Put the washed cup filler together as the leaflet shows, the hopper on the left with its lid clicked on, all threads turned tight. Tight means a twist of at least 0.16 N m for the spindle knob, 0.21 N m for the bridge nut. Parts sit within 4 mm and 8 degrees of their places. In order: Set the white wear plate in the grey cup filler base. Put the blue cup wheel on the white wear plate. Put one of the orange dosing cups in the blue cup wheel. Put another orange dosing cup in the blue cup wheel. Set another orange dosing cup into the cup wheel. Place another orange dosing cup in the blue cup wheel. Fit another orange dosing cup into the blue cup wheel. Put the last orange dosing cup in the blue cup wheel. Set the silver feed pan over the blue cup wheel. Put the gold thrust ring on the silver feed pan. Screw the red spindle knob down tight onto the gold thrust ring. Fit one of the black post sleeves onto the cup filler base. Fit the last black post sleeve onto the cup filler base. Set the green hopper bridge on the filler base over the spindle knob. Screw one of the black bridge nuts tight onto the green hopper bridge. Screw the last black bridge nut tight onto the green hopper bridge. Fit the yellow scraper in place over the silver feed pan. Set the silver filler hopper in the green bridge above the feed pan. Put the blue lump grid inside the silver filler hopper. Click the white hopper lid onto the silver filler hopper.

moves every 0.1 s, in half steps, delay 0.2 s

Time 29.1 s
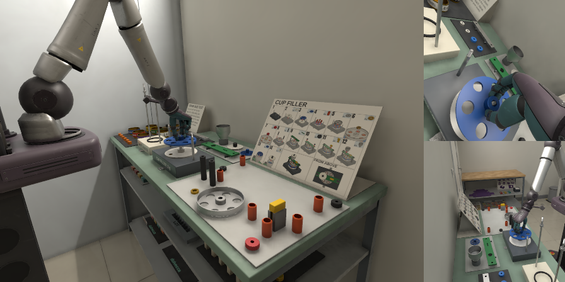C515 R464561501499600500551501586025t515527624i524566625m506567625r490543556l478542551e436434433

R500524497e524520505
Re511510503
hold
hold
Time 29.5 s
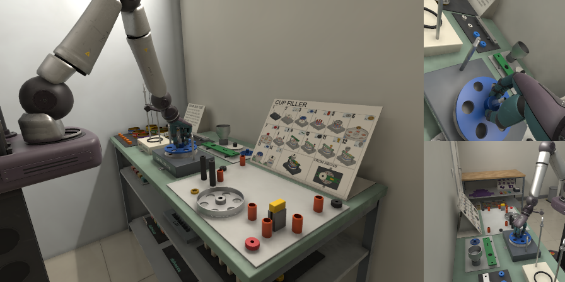C515 R464568501499600500551501586025t515527624i523566625m506567625r490543556l478542551e443439435

hold
Rt500508498i500496499m500496499
R499496499t499500500i500500501m500499500
R499480499t500498500i500502500m500502500
R504462496t500496500i500504500m500504500
R530450488500508500500t500492500i500509500m500509500r500499502l500499501
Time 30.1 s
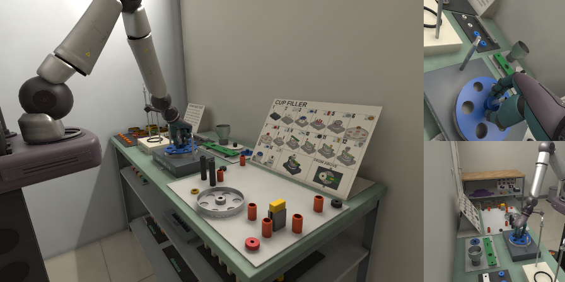C515 R464569501499600500551500586027t515525624i523567626m506568626r490543556l478542551e443439435

R564452478500514500500t500492500i500508500r500497503l501497503
R600468469500522500500t500495500m500505500r500498506l500499504
R626484464500528500500r500499504l500499503
R640500459499532499500r500500503l500500502
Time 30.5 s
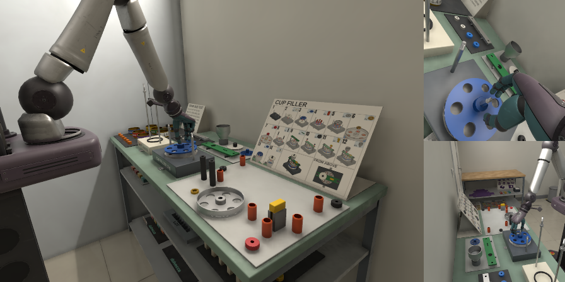C515 R470562500499600500555500584043t515518624i523576626m506576626r490541558l478540553e439435433

R643508456500532497500r500500502l500500503
R643516456500532497500r500500502
R644520455501532499500i501500500r500500502l500500502
R643524456500532500500r500500502l501500502
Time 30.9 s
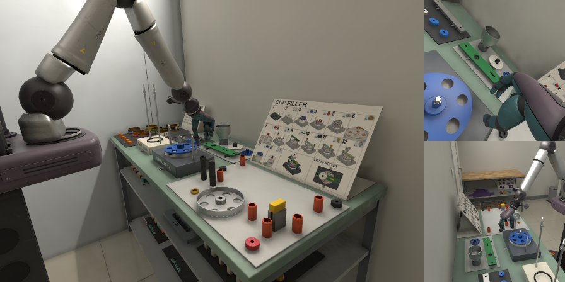C515 R492562494499600500568501573045t515517624i523576625m506577626r490540563l478540557e442437432

R641528457500532500500r500500502
R633534460499530499500r500500502
R617540464500526497500l500499501
R587542473500520497500
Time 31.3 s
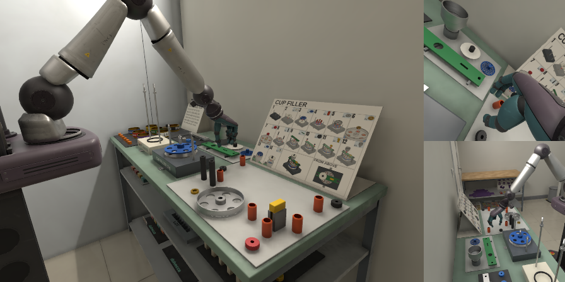C515 R515566487499600500580501560045t515517624i524576625m506577626r490540565l479540559e450444434

R556542480
R529530490
R511516495500504497500
hold
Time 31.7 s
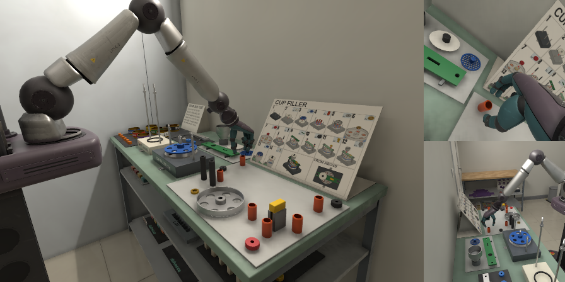C515 R529573483500600500586500551045t515517624i524576625m506577626r490540566l478539560e456453438

hold
R499498499500500500500
hold
hold
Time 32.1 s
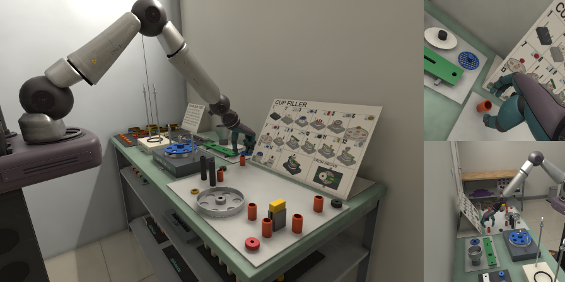C515 R530574483500600500586500550045t515517624i524576625m506577626r490540566l478539560e458455439

hold
R497518500t500505500i500495500m500494500
R497534500
R497540500500502500500t500505500i500495500m500494500
R497532500t500504500i500495500m500494500
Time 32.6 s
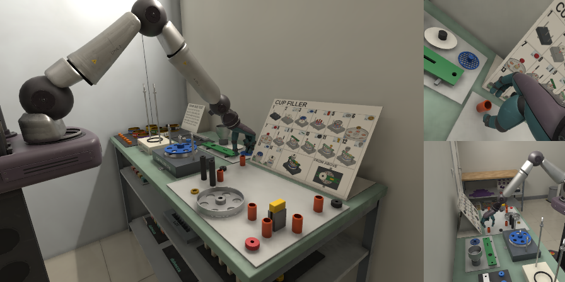C515 R530575483500600500586500550043t515518624i524575625m506576626r490540566l478539560e458455439

R497518500t500504500i500495500m500494500
Rt500504500i500495500m500494500
Rt500505500i500495500m500494500
Rt500505500i500495500m500494500
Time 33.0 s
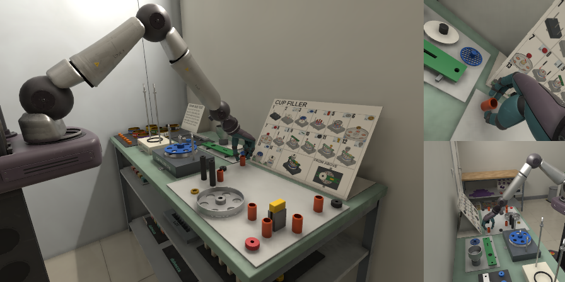C515 R530580483500600500587500550029t515524624i524568625m506567626r490540566l478539560e460459439

Rt500505500i500494500m500494500
Rt499500500i500494500m500499499
Ri500494500
Rt500505499i499499500m500497499
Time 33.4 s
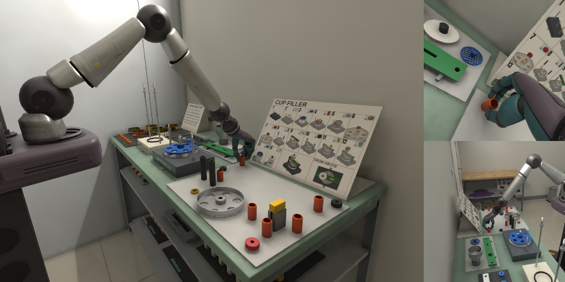C515 R530581483500600500587500550020t515528625i524563626m506562626r490540566l478539560e461459439

Rt501511498i499498499m500494499r500500498l501501498
Rt502514497i499497498m500493498r500500497
R497490500t501512497l501501497
R493474501i499495498r500500497
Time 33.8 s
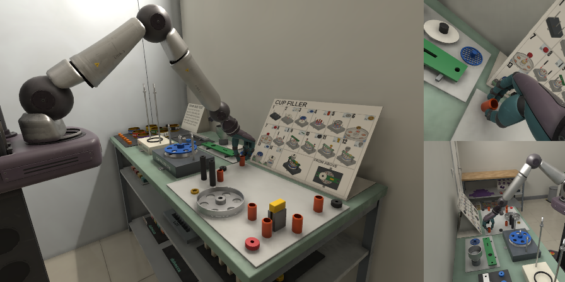C515 R530581483500600500587500550018t515528625i524560626m506560626r490540566l478539559e460459439

R476456512r500500497l500500498
R451442524500502500500r500500497l500500498
R423436537
R399438551499504501500m499493497r500500497l500501498
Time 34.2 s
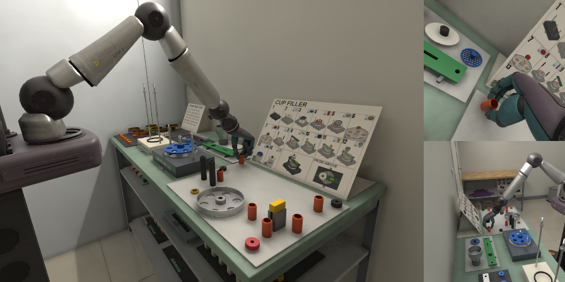C515 R529578483500600500587500550016t515529625i524560625m507560626r490540562l479540556e459457440

R385442556499504501500
R379450559499506501500r500501497l500501498
R377454559500506500500t501513497l500501498
R375460560500506500500t501514496i499494498m500492496l500501498
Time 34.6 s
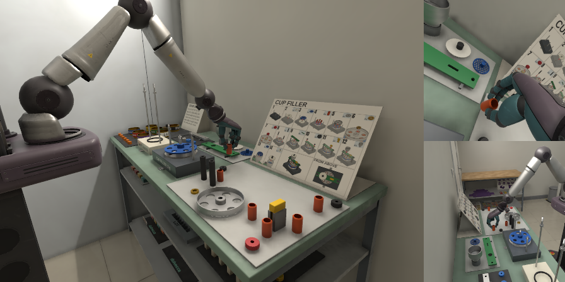C515 R515568491500600500588500548016t515529625i524560625m506560626r490540559l478541554e444447448

R374464561500506500500r500501499
R372470563
R375478563499504501500t500514496r499501499l500500499
R382486559499504501500
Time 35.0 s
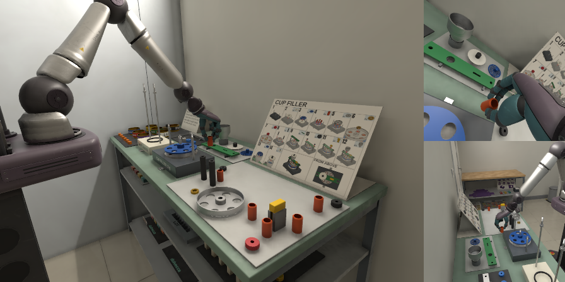C515 R497562499500600500589500546016t516529625i524560625m506560625r490541557l478542552e422441460

R401498549499504501500
R430514533
R460518519
R481516507
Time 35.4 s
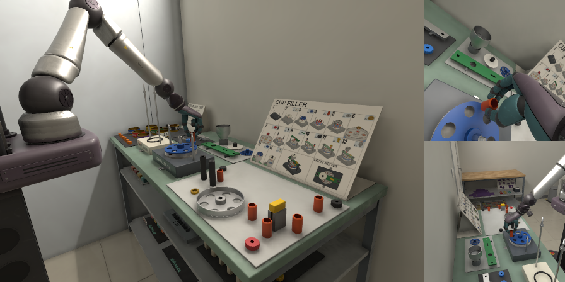C515 R476559510499600499590501543016t516529625i524560625m506560625r490542556l478542551e399442469

hold
hold
hold
hold
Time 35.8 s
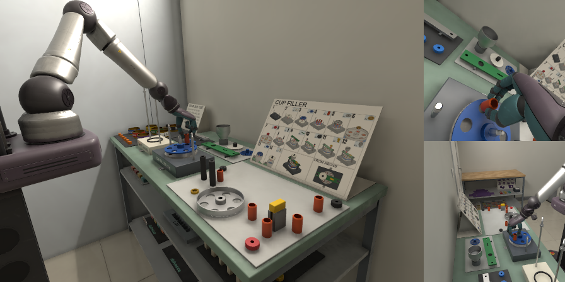C515 R471562513499600499591501542016t516529625i524560625m506560625r490542556l478542551e394445472

R497500497499500499500
R496502496496502498500e471518516
R496508496e475520521
R497516497497500497500
R500522497
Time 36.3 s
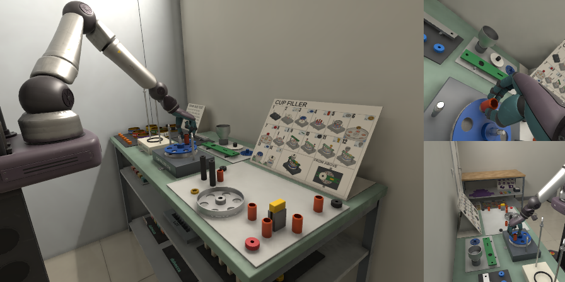C515 R471562513499600498591501542016t516529625i524560625m506560625r490542556l478542551e392446473

R500526497
R500526497500500500500
R499522499
R500514497
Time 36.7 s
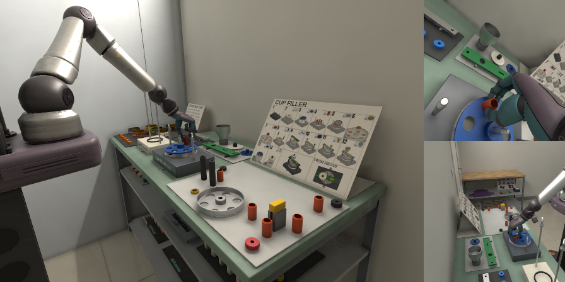C515 R470565512500600497591501542016t516529625i524560625m506560625r490542556l478542551e392448476

hold
R500502497
hold
hold
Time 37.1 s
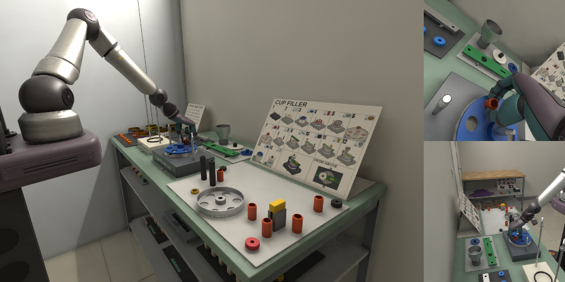C515 R470568512500600496591501542016t516529625i524560625m506560625r490542556l478542551e393449477

R500498497t499511498i499496499m500494498r500501500
R500494497t500504499i500499499m500498499
R500480497t500499500i500501500m500501500r500499500
R500460497t500497500i500503500m500503500r500499500
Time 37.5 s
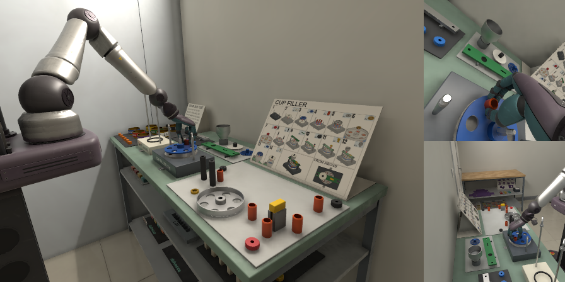C515 R470568512500600497591501542016t516529625i524560625m506560625r490542556l478542551e394449477

R502434493t500495500i500505500m500505500
R506416483500502500500t500486499i500516500m500516499r500500503l501498504
R521410455500508500500t500491499i500514500r500499504l500499503
R538414426503514500500i499509500m500509500r500499507l501498506
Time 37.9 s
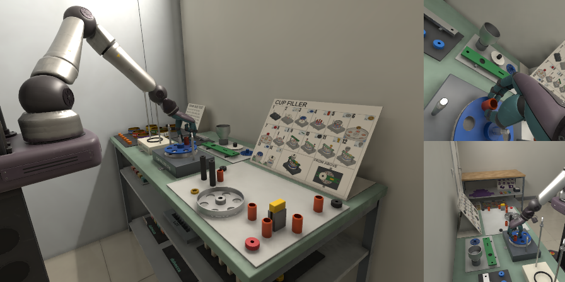C515 R470563512500600497591501542023t515525625i524563625m506563626r490542556l478542551e391447475

R551428400503518500500
R558440387503520500500t500501500r500500504l500500503
R562454379500522500500r500500502l500500502
R563464377500524500500r500500502
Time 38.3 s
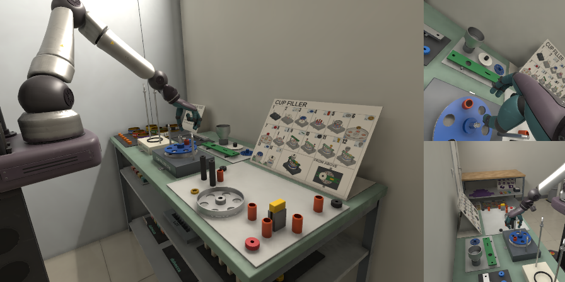C515 R475550503500600498593500537045t515516624i524576625m506576625r490540563l479539557e388440467

R565476373501524499500r500500502
R565488373501524499500l501500501
R566502372501524499500
R566518375501522499500
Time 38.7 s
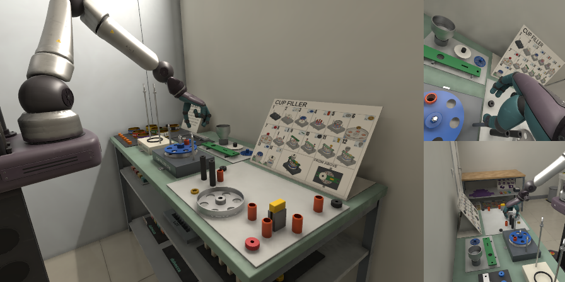C515 R485543484500600498597500525044t515517624i523576625m506576625r490540565l478539558e394434459

R562538379501522501500
R556558387503520500500
R547580404501518499500
R539596422501514499500
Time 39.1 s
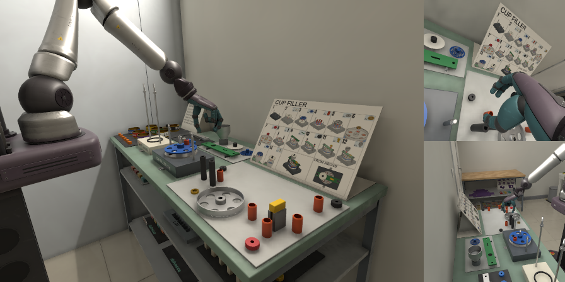C515 R496546464500600499599500512044t515517624i523576625m506576625r490540566l479539559e408431452

R529606443501510499500
R518608461501508499500
R509594478
R502572490
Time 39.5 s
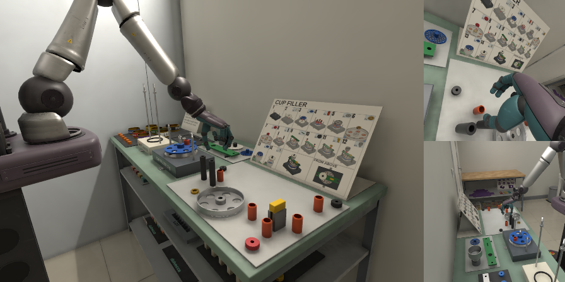C515 R503558452500600499600500504044t515517624i523576625m506576625r490540566l479539559e429434443

R500544497
R499522499
hold
hold
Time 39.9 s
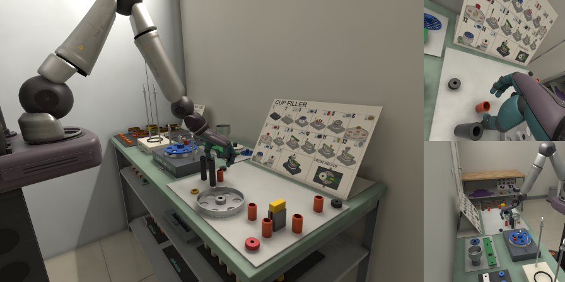C515 R504573449501600500600499502044t515517624i523576625m506576625r490540566l479539559e443441440

hold
R499518499500500503500t500504500i500496500m500495500
R499536499t500505500i500495500e531526492
R499542499m500495500e537530493
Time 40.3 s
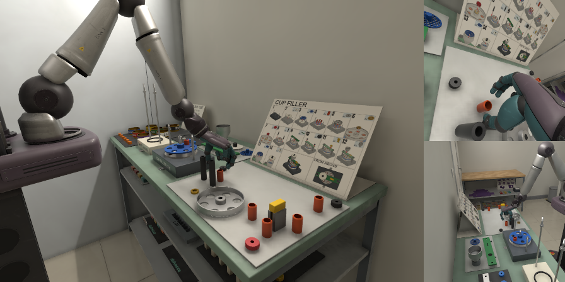C515 R505574449501600500600499501044t515517624i523576625m506576625r490540566l479539559e444441440

R499532499t500504500i500495500m500495500e529524492
R499518499i500495500m500495500e517514498
Rt500503500i500495500m500495500e510508499
Rt500503500i500495500m500495500
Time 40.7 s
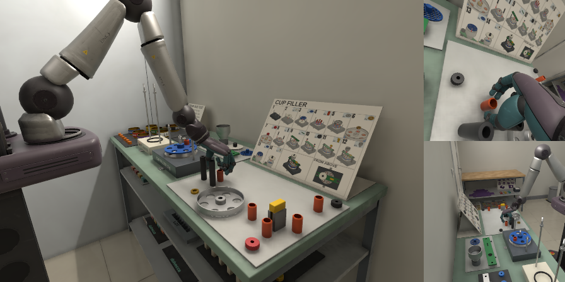C515 R504580449499600500600501502032t515523624i523570625m506569625r490540566l479539559e448445439

Rt499504500i500495500m500495500
Ri500495500m500495500
Rt500504500i500495500m500495500
Rt500504500i500495500m500495500
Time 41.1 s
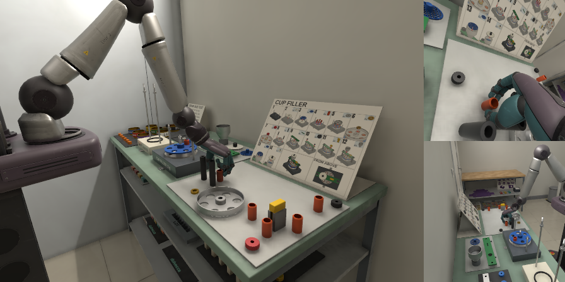C515 R504581449499600500600501501022t515526624i523563625m506563625r490540566l479539559e449446439

Rt500499500i500497500m500499500
Rt501505499i500498499m500498499r500500499
Rt501511497i499497498m500496497r500500497l500500498
R499490499t502515496i499496498m499494497
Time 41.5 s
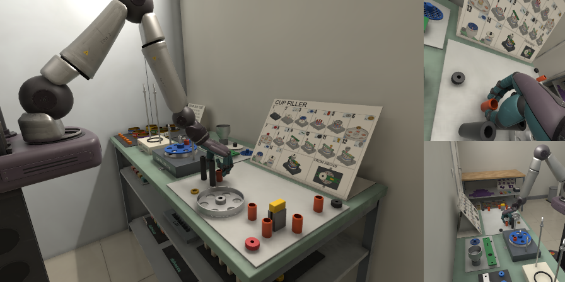C515 R504581449499600500600501501019t515526625i524560626m506560626r490540566l479539559e449446439

R499472499i499495498r500500497l501500497
R497444500t501513497i499493498m500493498r500500497
R496414504500498500500l501501498
R490390512500494500500r500500497l500500498
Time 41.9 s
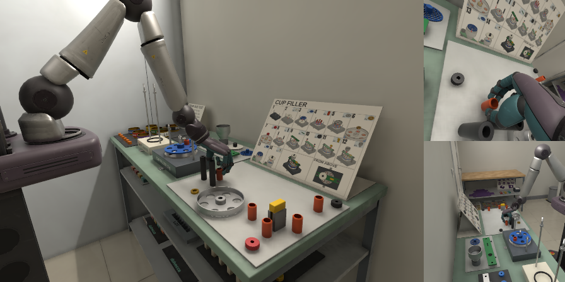C515 R504579449500600500600500501016t515529624i524560625m506560625r490540563l479539556e448445439

R481376523500488500500
R469372540500480500500i499494498r500501497l500500498
R457376557500474500500
R446390573500466500500
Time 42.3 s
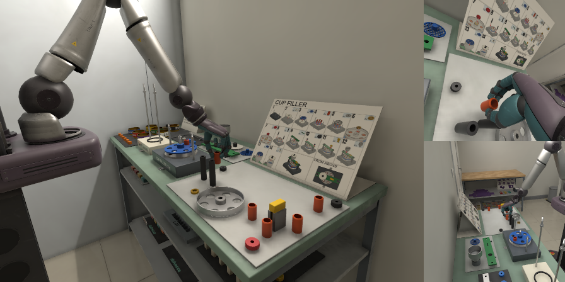C515 R503562451500600500600500505016t515528624i524560625m507559626r490540560l479540554e434435440

R435404586501460501500r500501498l500501498
R429422594501456501500
R426438600499454501500
R422454604499452501500r499501499l500501499
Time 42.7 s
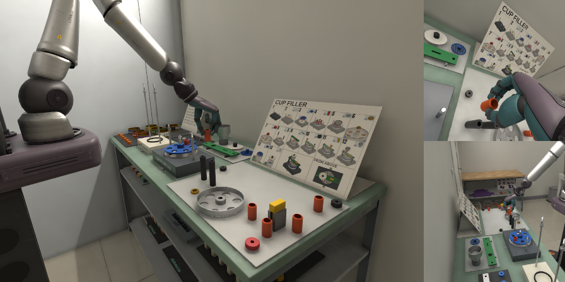C515 R495546461500600500598500521016t515528624i524560625m507559626r490541558l479540553e413427441

R422468607499450501500
R422482607500450500500
R422496607501450501500
R421510605501450501500
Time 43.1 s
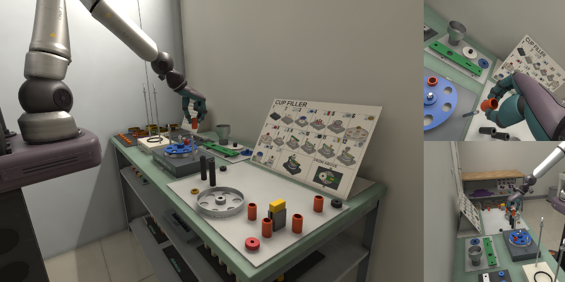C515 R482537480499600499587501549016t515528624i524560625m507559626r490542556l478542551e403424438

R421526605501450501500
R423546602501452501500
R428566598501454501500
R438584583501460501500
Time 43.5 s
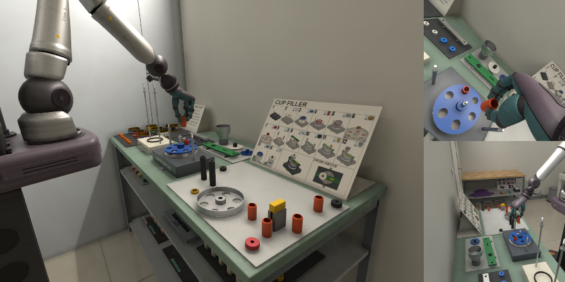C515 R469539497499600498570502571016t515528624i524560625m507559626r490543556l478542551e404424437

R451596562501470501500
R468592542503480500500
R481578521
R491554508
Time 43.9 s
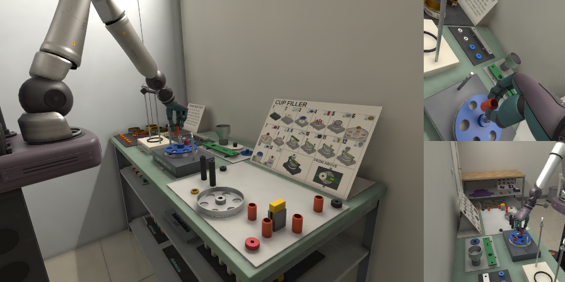C515 R460553510500600497553502585016t515528624i524560625m507559626r490543556l478542551e418429442

R496530501
hold
hold
hold
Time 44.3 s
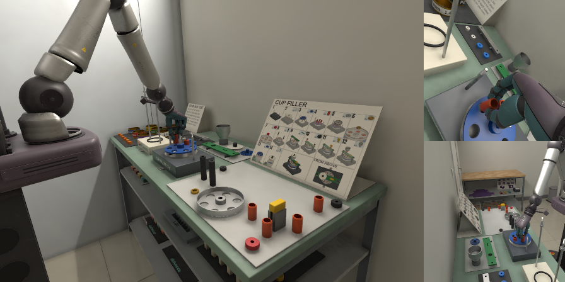C515 R458562512500600498551502586016t515528624i524560625m507559626r490543556l478542551e430435444

hold
R500504497501500499500
R499510496503500494500
R499520496
R499526496
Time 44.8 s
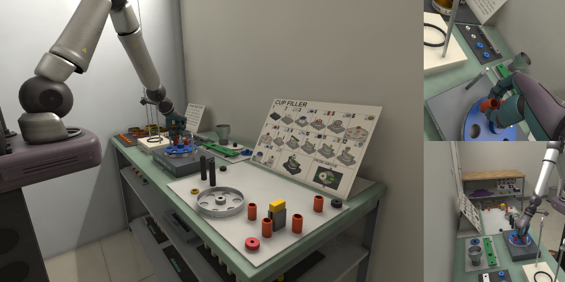C515 R458562512500600499551501586016t515528624i524560625m507559626r490543556l478542551e431435444

R499530496
R500526497e530522505
R500518497e524516502
hold
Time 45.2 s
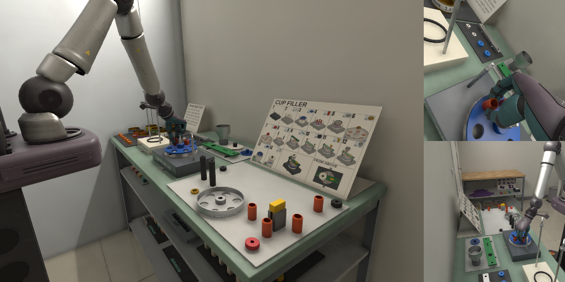C515 R458567512502600500551499586016t515528624i524560625m507559626r490543556l478542551e435438445

hold
hold
hold
Rt500507498i499497499m499496498
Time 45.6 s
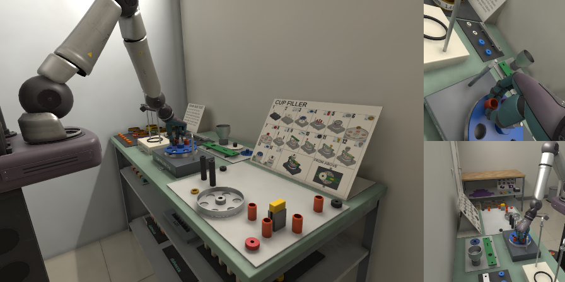C515 R458569512502600500551499586016t515528624i524560625m507559626r490543556l478542551e438440445

R500494497t500499500i500499500m500499500
R500478497t500498500i500502500m500502500
R500456497t500496500i500504500m501505500
R503428492t500491500i500513500m500515499r500499502l500499501
R508404482500502500500t500488500i500515500m500516499r501497503l501497503
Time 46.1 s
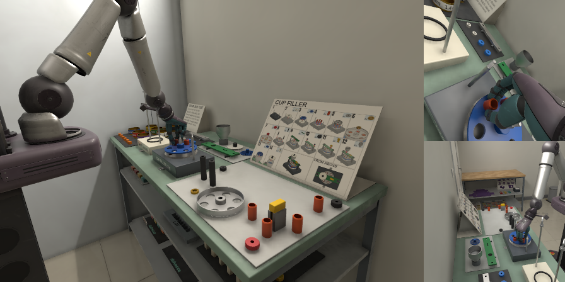C515 R458567512502600500551499586020t515526624i524561625m507561626r490543556l478542551e437439445

R520392460500504500500t500494500i500511500m499511500r500498506l501498505
R533392433500506500500r500499504
R548410405500508500500r500500503l500500502
R559434384501510501500r500500502l500500502
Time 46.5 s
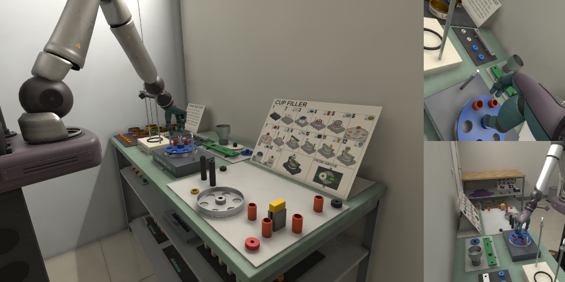C515 R460553509502600500552499586045t515516624i524576625m507576625r490540561l479539555e425430440

R563458375501510501500r500500502
R565476370501512501500r500500502e506488404
R565490370500512500500r500500502l501500502e511496410
R565500370500512500500r500500502
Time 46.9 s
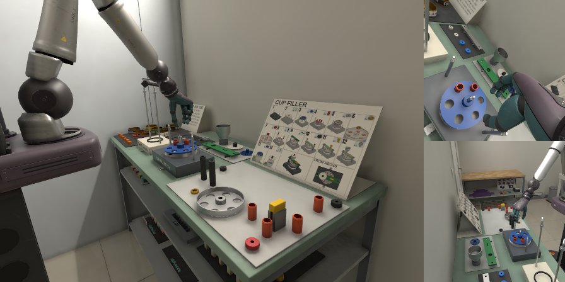C515 R469542491502600500556499583045t515517624i524576625m506577626r490540563l478539557e420424424

R568510368500512500500r500500502
R568516365499512501500l500500501
R569520363499512501500
R568524365500512500500
